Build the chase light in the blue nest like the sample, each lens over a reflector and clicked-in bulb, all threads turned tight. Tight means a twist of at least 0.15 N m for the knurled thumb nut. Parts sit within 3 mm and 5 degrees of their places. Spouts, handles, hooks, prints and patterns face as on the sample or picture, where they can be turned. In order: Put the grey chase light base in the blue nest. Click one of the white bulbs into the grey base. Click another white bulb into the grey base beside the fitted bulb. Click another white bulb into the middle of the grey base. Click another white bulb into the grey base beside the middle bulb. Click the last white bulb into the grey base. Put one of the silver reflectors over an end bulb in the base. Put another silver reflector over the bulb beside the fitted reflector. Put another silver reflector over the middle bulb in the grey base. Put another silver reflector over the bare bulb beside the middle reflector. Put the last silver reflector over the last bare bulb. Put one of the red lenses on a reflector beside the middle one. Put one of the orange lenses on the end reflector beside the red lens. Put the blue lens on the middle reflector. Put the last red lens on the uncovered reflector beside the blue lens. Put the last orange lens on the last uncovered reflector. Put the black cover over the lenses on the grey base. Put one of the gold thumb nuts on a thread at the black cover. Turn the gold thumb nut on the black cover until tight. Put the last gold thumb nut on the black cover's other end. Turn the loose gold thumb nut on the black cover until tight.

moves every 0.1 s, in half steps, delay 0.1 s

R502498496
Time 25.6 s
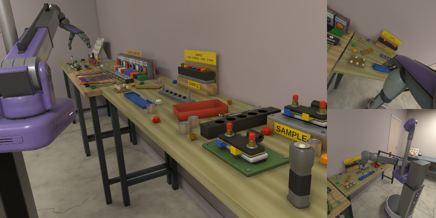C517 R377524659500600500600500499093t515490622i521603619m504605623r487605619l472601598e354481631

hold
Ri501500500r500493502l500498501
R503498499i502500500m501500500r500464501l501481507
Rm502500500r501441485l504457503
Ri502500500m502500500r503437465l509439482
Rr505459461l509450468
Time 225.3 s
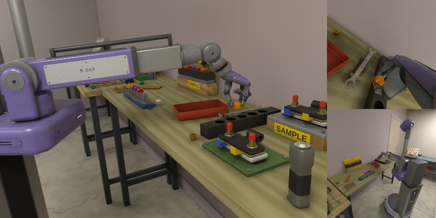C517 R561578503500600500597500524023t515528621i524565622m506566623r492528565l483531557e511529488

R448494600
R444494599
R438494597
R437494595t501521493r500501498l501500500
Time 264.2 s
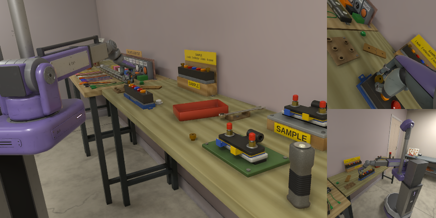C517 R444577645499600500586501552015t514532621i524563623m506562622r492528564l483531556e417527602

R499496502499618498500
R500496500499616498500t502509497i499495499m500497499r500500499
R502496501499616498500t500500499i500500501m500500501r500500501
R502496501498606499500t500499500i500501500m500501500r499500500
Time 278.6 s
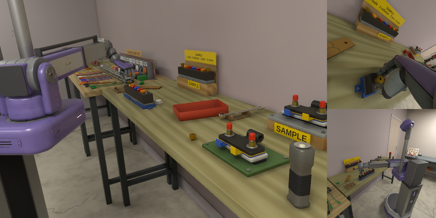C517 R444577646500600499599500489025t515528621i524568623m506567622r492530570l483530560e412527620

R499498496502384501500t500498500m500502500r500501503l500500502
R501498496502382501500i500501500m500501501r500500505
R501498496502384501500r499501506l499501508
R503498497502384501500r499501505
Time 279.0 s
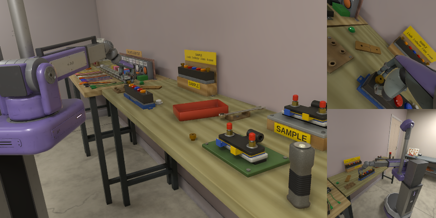C517 R444577645500600499575501567028t514526621i524569623m506569623r492530574l483530563e419528600

R503496497502386501500t501499501l499502507
R503496497501384502500r500501502l500501502
R502496499501384502500l500501502
R504496499501396502500t500503500i499496500m501497500l500501502
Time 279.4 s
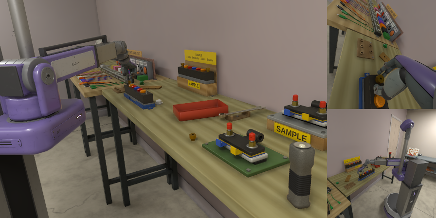C517 R444577645501600499502501600029t515525622i524569623m506569623r491531578l482532568e437527594

R504496499501414502500t500506500i499495500m501495500
R502496499501444504500i500494500
R500498500501472504500t500505500i500494499m500495500l500500501
R501498498i500498500m500498500
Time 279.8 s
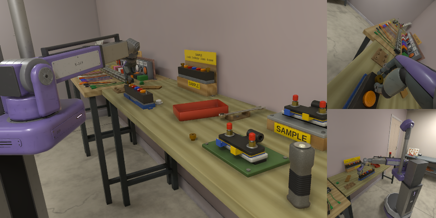C517 R444577645501600500459500591019t515531622i524565623m507565623r491532578l482533570e448527598

Rt500505498i499496499m500498499r500500499
Rt501511496i499494499m499496498r500499496l501499497
R499498498500526500500t501512495i499492498m499494497l502499496
R499498498500570500500i499491498m499493497r500499496
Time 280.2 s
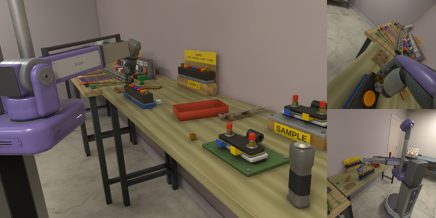C517 R444577645500600500465500594017t515532621i524564623m506563622r491531576l482532568e447527597

R499498498500602500500t501512496m500494498r500499496l502500496
R499498498501614498500t502513496i498491498m500493498r500499496l501499496
R498498499501616498500t503515495i498490498r500499496
R498498499501616498500t503516494i498489497m500492497r500499496l501499496
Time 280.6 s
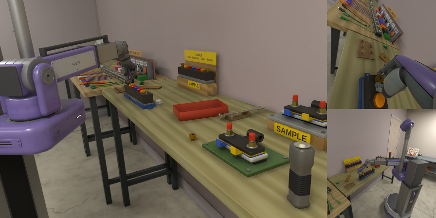C517 R444577645499600499539501592016t514533621i524564623m506563622r491530572l483531563e429527594

R500498500501618498500r500499496l501500496
R500498500501616498500m500492497r500499496
R500496500501618498500r500499496l500500498
R500496500499618498500i498490498r500500496l500500498
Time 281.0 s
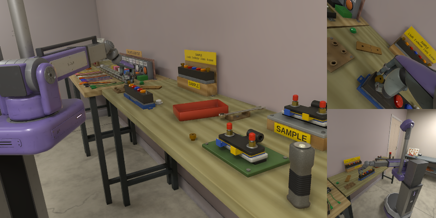C517 R444577645499600501595501532015t514533621i524563623m506563622r492529568l484530559e415527607

R502498501499616498500t502508497i499495499m500496498r500500499l500500499
R502498501499616498500t501500500i500499500m500500499r500500502l500500501
R502496501498606499500t500499500i500501500m500501500
R500496500498584499500m500501500
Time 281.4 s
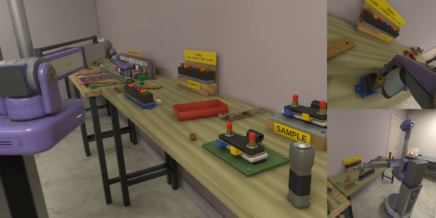C517 R444577646500600501589500454018t513531622i524563623m506564622r492528569l483530558e413527629

R500498500498532501500t501500500i500502500m500501500
R501498498498458501500t501500500i500502500m500501500
R501498496498406501500t501496500i500505500m500504500
R499498496500386500500i500504500
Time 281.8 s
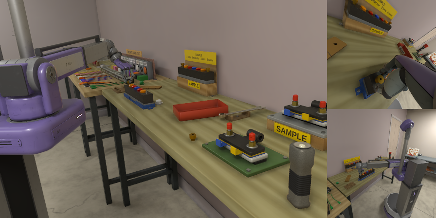C517 R444577646500600500595500469021t514530622i524566623m506566622r492528569l483530559e413527625

R501498498500384500500i500502500m500504500
R501498496502384499500r500501503l500500505
R501498496502384501500t501499500i499500500r500502506l499501507
R501498496502384501500
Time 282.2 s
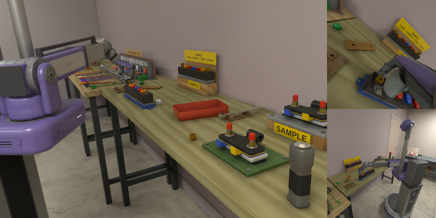C517 R444577645500600499587501550027t514527622i524568623m506569622r492529572l483530562e416528604

R503498497502384501500r500502504
R503498497502382501500i500501499r500501503l500501506
R503496497501384502500l500501505
R502496499501384502500i500501500
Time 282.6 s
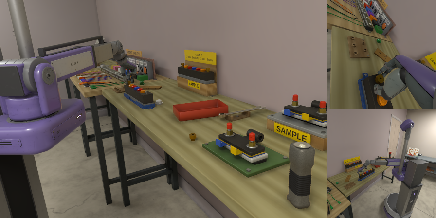C517 R444577645501600498522501598028t515526622i523569623m506569622r492531577l482532569e432527594

R504496499503396503500t500503500i500496500m500498500
R504496501503414503500t500504500i500492500m500496500
R502496499501442504500t500504500i500495500
R501496498499472504500t500504500i500499500m500496500
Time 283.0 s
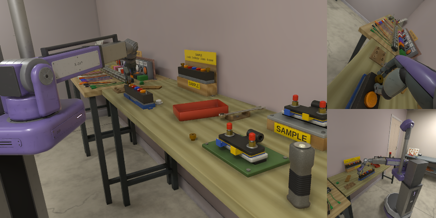C517 R444577645501600500462500593021t515529622i524565623m506566622r492531578l482532570e447527597

R501498498499492502500t500503500i500502500m500496500
Rt500503501
Rt500500499i500498500m500501500
R499498498500526500500t501505498i500495499m500499499r500500498l500500499
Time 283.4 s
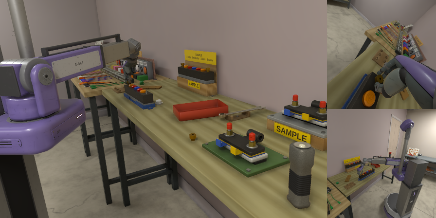C517 R444577645500600500459500591019t515531622i524567623m506564623r492531578l482532570e448527598

R499500498500570500500t501507497i499494499m500497499r500499496l501499497
R499498498500602500500t501508498m500496499l501499496
R499498498500614500500t502509497i499495499m500496499r500499496l502499496
R498498499501616498500t503511497i499493499m500495498r500499496l502500496
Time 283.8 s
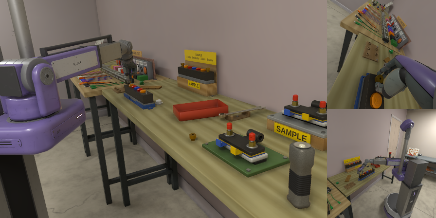C517 R444577645499600499520501598017t514533621i524565623m506564622r492530574l483531566e434527594

R498498499501616498500t503512496i499492498r500499496l501500496
R498498499501616496500t503514495i499491498m500494497r500499496l501499496
R499498502501618496500t503515494m499493497r500499496l500499496
R499496502501618498500i498491498r500499496
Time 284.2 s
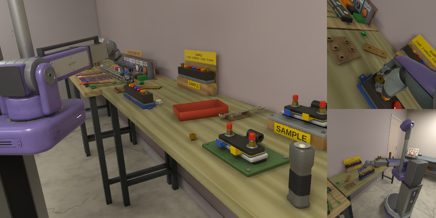C517 R444577645499600500585501552016t514533621i524564623m506563622r492529570l484530561e417528603

R502496501501618498500r500499496
R502496501499618498500t502508498i499496499m500497499r500500499
R502496501499618498500t501500500i501500500m501500500r500501502l500500502
R502496501498606499500i501501500m501501500
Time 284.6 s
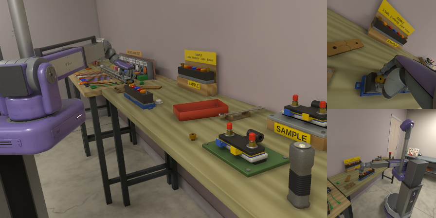C517 R444577646500600501596500471017t513532621i524564623m506563622r492529568l483530559e412527624

R502498501498586499500t501499500m501501500
R502498499498532499500i500501500m500501500
R501498498498458499500t501499500i500502500m500501500
R499498496498406501500t502497500i500504500m500503500
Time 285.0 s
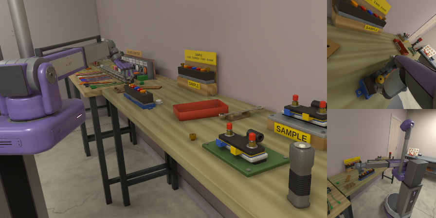C517 R444577646500600500587500451020t513530621i525565623m506565622r492529570l483530561e414527631

R501498496500388500500t501497500m500504500
R501498498500382500500
R501498498500384500500t500498500r500500503l500500503
R501498496502384501500i499501500r499501503l500500504
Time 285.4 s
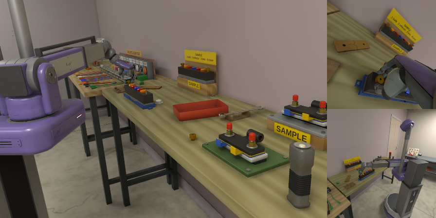C517 R444577646500600499595500531026t514528621i525569623m506569622r492529571l483530561e414528609

R502498494502384501500t501498500r499502504l499502507
R501496496502384501500r499501503
R503496497501384502500r500501503l500501503
R505496497503384503500r500500502l500501502
